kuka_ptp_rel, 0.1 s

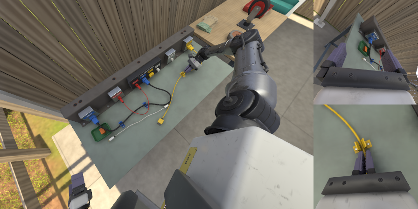R joints 23 82 -79 57 -7 64 -135, 291 -657 23, 35 63 -70, 87 -49 0, 5. L joints -17 6 18 131 -123 52 4, 412 276 161, 88 -41 -24, -14 -70 70, 94. Torso joints 456. Base. Head -57 69. Camera 190 -47 719, 20 -30 -93, -84 -54 0

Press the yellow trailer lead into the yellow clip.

R: GRIP(34.4)
